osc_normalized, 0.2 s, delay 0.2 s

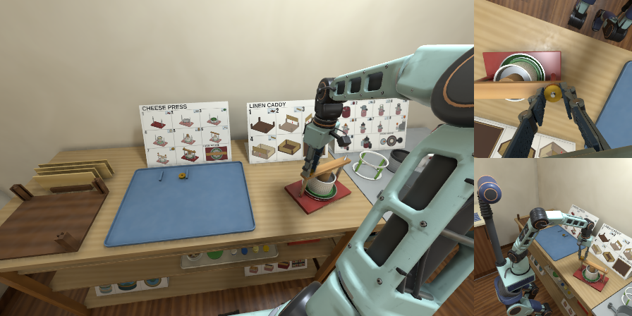R 462 -196 174, -2 -1 -100, -54 84 0, 30. Base. Head -7 40. Camera 5 125 631, 77 -9 -64, -12 -99 0

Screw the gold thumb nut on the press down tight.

[-0.003, -0.003, -0.002, 0.009, 0.005, -0.073, 0.70, 0.000, 0.000, 0.000, 0.000, 0.000]
